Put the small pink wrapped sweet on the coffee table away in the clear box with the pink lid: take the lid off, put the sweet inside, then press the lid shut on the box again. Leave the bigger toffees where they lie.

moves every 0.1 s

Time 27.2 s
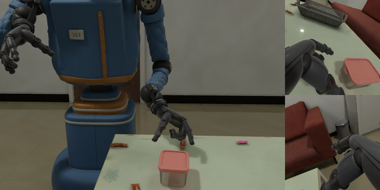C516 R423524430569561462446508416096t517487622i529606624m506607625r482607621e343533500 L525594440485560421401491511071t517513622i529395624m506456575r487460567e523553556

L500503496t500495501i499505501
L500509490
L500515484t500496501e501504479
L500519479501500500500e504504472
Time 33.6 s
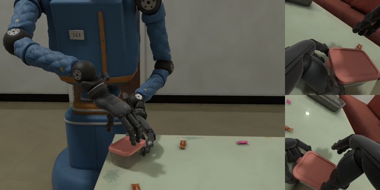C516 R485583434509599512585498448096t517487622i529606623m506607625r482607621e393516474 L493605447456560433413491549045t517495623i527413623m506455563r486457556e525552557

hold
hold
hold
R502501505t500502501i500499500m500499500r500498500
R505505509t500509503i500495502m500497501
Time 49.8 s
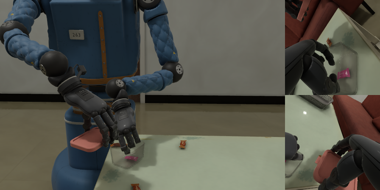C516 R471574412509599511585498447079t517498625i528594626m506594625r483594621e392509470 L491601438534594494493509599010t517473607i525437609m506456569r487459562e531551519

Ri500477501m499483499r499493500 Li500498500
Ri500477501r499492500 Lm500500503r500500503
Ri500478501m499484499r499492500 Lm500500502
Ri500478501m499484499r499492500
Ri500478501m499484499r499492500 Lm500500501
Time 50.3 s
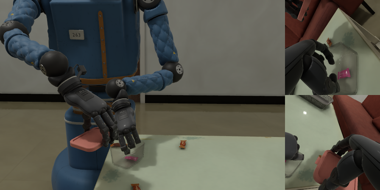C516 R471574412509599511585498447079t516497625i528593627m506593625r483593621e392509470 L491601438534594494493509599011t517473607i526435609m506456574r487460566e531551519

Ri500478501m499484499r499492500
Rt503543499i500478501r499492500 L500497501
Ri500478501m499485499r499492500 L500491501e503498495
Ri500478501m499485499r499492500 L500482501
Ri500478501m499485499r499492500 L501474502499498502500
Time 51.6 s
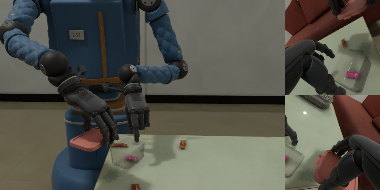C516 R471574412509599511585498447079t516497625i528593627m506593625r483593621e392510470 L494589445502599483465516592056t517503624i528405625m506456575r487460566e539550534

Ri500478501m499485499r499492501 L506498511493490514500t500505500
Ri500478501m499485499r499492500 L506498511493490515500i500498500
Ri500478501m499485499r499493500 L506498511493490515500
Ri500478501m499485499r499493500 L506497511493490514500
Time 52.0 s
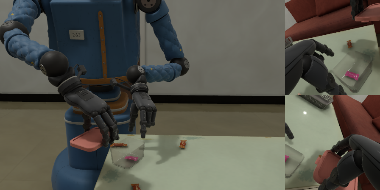C516 R471574412509599511585498447079t516497625i528593627m506593625r483593621e392510470 L496588449484595472448516584063t517507624i528400625m506456575r487460566e541548545

R499499502t503543499i500478501m499485499r499493500 L506498512494490514500
R502500507i500478501m499485499r499493500 L506498511494490514500
R506502513500500499500i500478501m499485499r499492500 L506499511493490514500e497496524
R511504521499500497500i500478501m499485499r499492500e492505502 L506499512493490514500e496496524
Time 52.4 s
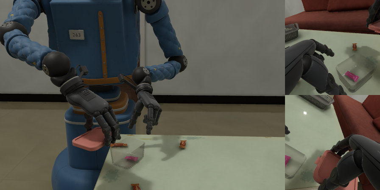C516 R472575414510599511585498447079t517497625i528593627m506593625r483593621e391511471 L499588453470586459433511573063t517508624i528400625m506456575r487460566e541546557

R514507529499500497500i500478501m499485499r499492500 L505498512494490514500e493496524
R518509536499500496500i500478501m499485499r499492500 L505498511493490514500e490496524
R520511539500500496500i500478501m499485499r499492500 L505499511493489514500
R519510536500500496500i500478501m499485499r499492500 L505500511493489515500
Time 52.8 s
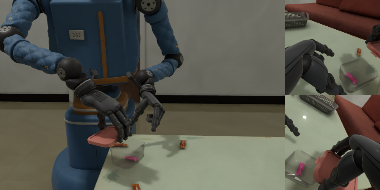C516 R480579428515598510584493447079t517497625i528593627m506593625r483593621e387515472 L501587458460574446421502561063t517508624i528400625m506456575r487460566e537544568

R517509531499500496500i500478501m499485499r499492500 L505503510494490514500
R512506524499500497500i500478501m499485499r499492500 L502515506495492511500
R508503517i500478501m499485499r499492500 L499527501496494508500
R503501508500500499500i500478501m499485499r499492500 L497527498498497504500e480508497
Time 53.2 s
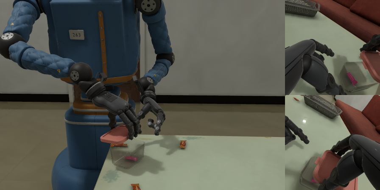C516 R486583439519598509584489447079t517497625i528593627m506593625r483593621e387520475 L502593460455561435414492551063t517508624i528400625m506456575r487460566e526544575

R501499503i500478501m499485499r499492500 L497520497e490506493
Ri500478501m499485499r499492501 L498510498e495504495
Ri500478501m499485499r499492501 L499502501500500500500e498502498
Ri500478501m499485499r499492500 Le501501498
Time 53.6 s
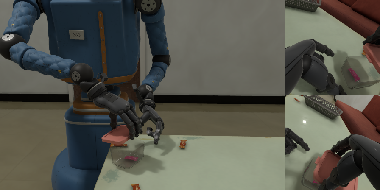C516 R486583439519598509584488447079t517497625i528593627m506593625r483593622e387520476 L501599459455560434414491551063t517508624i528400625m506456575r487460566e523546574

Ri500478501m499485499r498493500
R500499501i500478501m499485499r498493500
R501502504i500478501m499485499r499493500
R503506507i500478501m499485499r499493500
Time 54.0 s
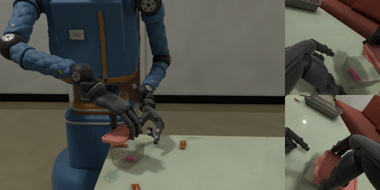C516 R487583440519598509584488447079t517497625i528593627m506593625r483593621e387520476 L501599459455560434414491551063t517508624i528400625m506456575r487460566e523546574

R504510509i500478501m499485499r499493500
R505513510t502543499i500478501m499485499r499493500
R504512507i500478501m499485499r499493500
R502510505i500478501m499485499r499492500
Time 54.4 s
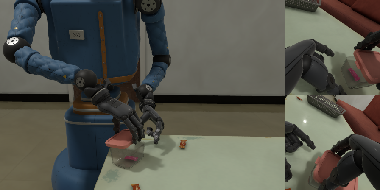C516 R489589443519598509584488447079t517497625i528593627m506593625r483593621e389524478 L501599459455560434414491551063t517508624i528400625m506456575r487460566e524546574

R501508503i500478501m499485499r499492500
R501506502i500478501m499485499r499492500
R501503502i500478501m499485499r498492500
R501501503i501478501m499485499r498492501
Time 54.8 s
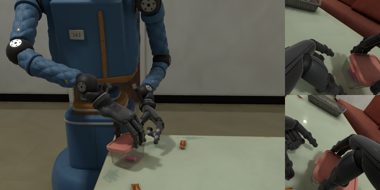C516 R489592444519598509584488447079t517497625i528593627m506593625r483593621e391525480 L501599459455560434414491551063t517508624i528400625m506456575r487460566e524546574

R502500505i501478501m499485499r498492501
R503499506499500501500i501478501m499485499r498492500
R502500505497500502500i501478501m499485499r498493500
R502502502494500503500i501478501m499485499r498493500
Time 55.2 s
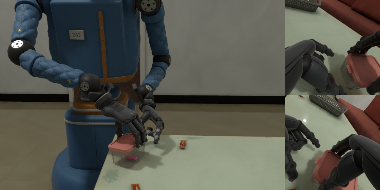C516 R490593445518598507584488447079t517497625i528593627m506593625r483593621e392526481 L501599459455560434414491551063t517508624i528400625m506456575r487460566e524546574

R503501499495500503500i501478501m499485499r498493500
R505499497i501478501m499485499r498493500
R504500498501500503500i501478501m499485499r498493500e512492496
R502501500503500505500i501478501m499485499r498493500
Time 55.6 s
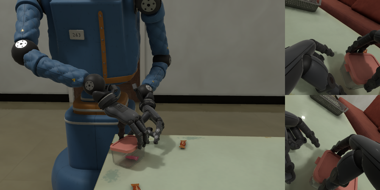C516 R492594444514599504585490448079t517497625i528593627m506593625r483593621e396525481 L501599459455560434414491551063t517508624i528400625m506456575r487460566e524546574

R500500499504500505500i501478501m499485499r498492500
R500501500504500505500i501478501m499485499r498492500
R500502501i501478501m499485499r498492501e509502504
R499502501i501478501m499485499r498492501e504507506
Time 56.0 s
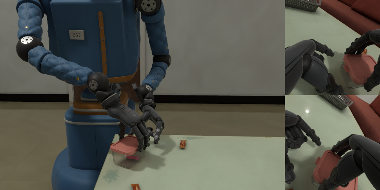C516 R492595444507599509585498447079t517497625i528593627m506593625r483593621e400523480 L501599459455560434414491551063t517508624i528400625m506456575r487460566e524546574

Ri501478501m499485499r498492501
Ri501478501m499485499r498493500
Rt501543499i501478501m499485499r498493500
Ri501478501m499485499r498493500
R498502501i501478501m499485499r498493500
R498504501i501478501m499485499r498493500
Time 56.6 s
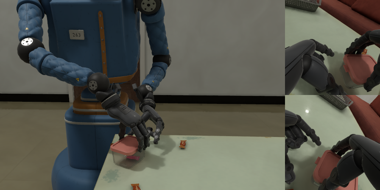C516 R492595444507599508585498447079t517497625i528593627m506593625r483593621e400524481 L501599459455560434414491551063t517508624i528400625m506456575r487460566e523546574

R498507501i501478501m499485499r498492500
R498510502i501478501m499485499r498492501 L500499500
R498512502i501479500m499485499r498492501
R497514502t502549497i498478500m500486498r500493500
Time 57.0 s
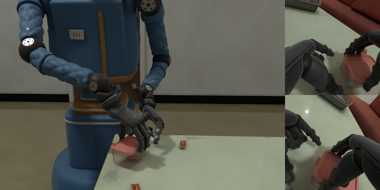C516 R493596444508599508585498447079t517496624i528592627m506592625r483592621e401524482 L501599459455560434414491551063t517508624i528400625m506456575r487460566e524546573

R497516502
hold
hold
R496509502m500488500r500497500 L500499500
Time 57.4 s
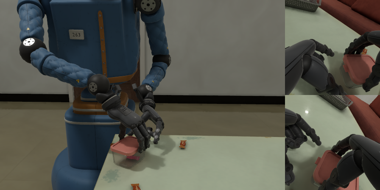C516 R493596444508599508585498448079t517496624i528591627m506592624r483592621e402524482 L501599459455560434414491551063t517508624i528400625m506456575r487460566e524546573

R496504502
R497500502r500495501
R498496502m500486499r501493501
R498493502
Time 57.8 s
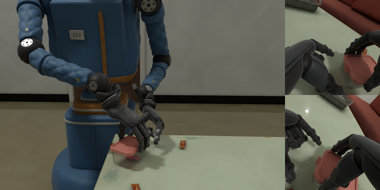C516 R492595444507599508585498447079t516498625i528593626m506593624r483594621e400525481 L501599459455560434414491551063t517508624i528400625m506456575r487460566e524546573

R499491501
hold
hold
hold
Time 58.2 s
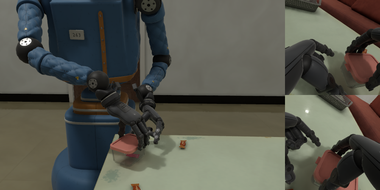C516 R492594444507599508585498447079t516498625i528593626m506593624r483594621e399524481 L501599459455560434414491551063t517508624i528400625m506456575r487460566e524546574

R499500501t504543499i499480501m500486499r500493500 L496503495e502504491
R499502501t503540499i499482501m500487499 L493507489500499500500e502508483
R500503502t503538500i499483501m500488499r500494500 L489510483e496511478
R500502502t502536500 L487511481e495511474
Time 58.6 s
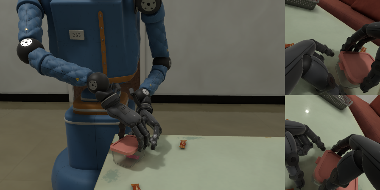C516 R492595444507599509585498447079t517498625i528594626m506594624r483594621e400524481 L497603453455560434414491550063t517508624i528400625m506456575r487460566e523549568

R499501501t502535501i499484502 L487508482e499509474
Rt502534501m500489500 L491504486e500507479
Rt502533501i499484501 L494501492e499505489
Le499502495
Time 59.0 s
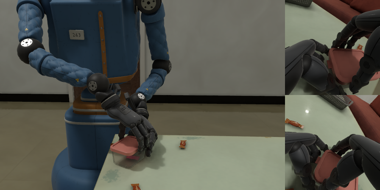C516 R492595444507599508585498448080t517498625i528594627m506594624r483594621e400525481 L494605448455560434414491550063t517508623i528400625m506456575r487460566e523552560

Rt502532501
Rt501524502i499489501m500492500r500496500 Li500503500
Rt500508501i500496501m500497500r500499500 L500499501i499505500
Rt500499500i500501500m500501500r500501500
Rt500499500m500501500r500501500 Li499504500
Rt500499500i500501500m500502500r500502500 Li499504500
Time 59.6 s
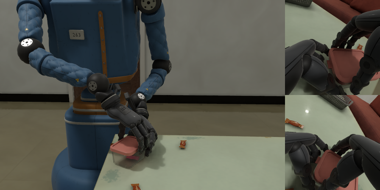C516 R492595444507599508585498447085t517494624i528596626m506596624r483595621e400524481 L494605448455560434414491550060t517508623i528406625m506456575r487460566e523551560

Rt500499500i500502500m500502500r500502500 Li499504500
Rt500498499i500502499m500503500r500503500 Li500504498
Li500504496
Rt500499500 Li500505493
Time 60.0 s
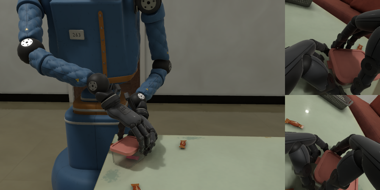C516 R492595444507599508585498447088t517493623i528596626m506599624r483598621e400524481 L494605448455560434414491550058t517508623i527412622m506456575r487460566e523551560

Rt500501500 Lt500492502i499505501
Ri500503499 Lt501478504i499516503m500500497r500500498
Ri500504499 Lt501465503i498527500r500500497
Ri500504499 Lt502465502i498532496m500500497
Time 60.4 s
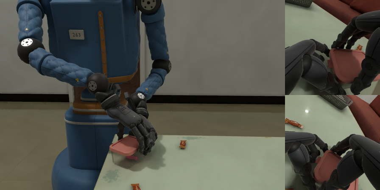C516 R492595444507599508585498447088t517494624i528598626m506599624r483598621e400524481 L494605448455560434414491550049t515500625i527412624m506456572r487460564e522551560

Lt502470501i497534494m500500497r500500497
Ri500502499 Lt503474501i497535494m500500497r500500497
R500498501 L500500500500500500500t504475501i497534494m500500497
Lm500500497r500500497
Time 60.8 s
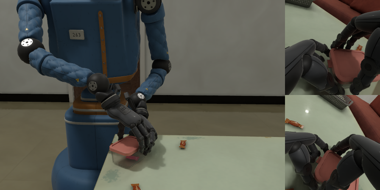C516 R492595444507599508585498447088t517494624i528598626m506599624r483598621e400524481 L494605448456560433414491550046t515497625i527412624m506456568r487460561e522551560

hold
Lm500500497r500499497
hold
hold
Lt505475500m500499498r500499499
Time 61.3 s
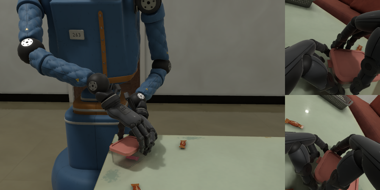C516 R492595444507599508585498447088t517494624i528598626m506599624r483598621e400524481 L494605448456560433414491550046t515496625i527412624m506456564r487458557e522551560

hold
hold
Lt504476501i497535494
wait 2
Ri500503498 L499500501i497533494r500499500
Ri500504498
Ri500504498
Ri501505497
hold
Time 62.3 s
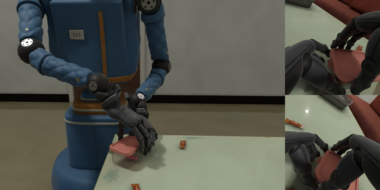C516 R492596444507599509585498447089t517494624i529601625m506599624r483598621e400524481 L494605448456560433414492550047t516498625i527413624m506455563r486457557e522551560

Rt500499500i500502499m500502500r500503500
Rt500497500i500500501m500505500r499506500
Rt500497499i500499501
Rt500498499i500499500m500503500
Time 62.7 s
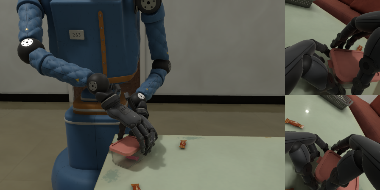C516 R492596444507599509585498447095t517491623i529601625m506603624r482604621e400524481 L494605448456560433414491550047t516498625i527413624m506455563r486457557e522551560

Rt500499500i500501500
hold
hold
R499492501
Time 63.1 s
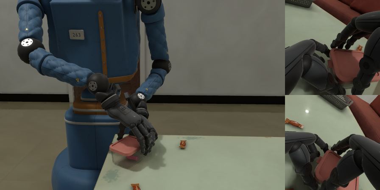C516 R492595444507599509585498447096t516490623i529602625m506604624r482604621e400524481 L494605448456560433414491550047t516498625i527413624m506455563r486457557e522551560

R499484501 L499499501
R495475501 L500493500
R488469503t500499499i500502499m500501500 L503486497500498500500
R476470504 L514485489500494500500
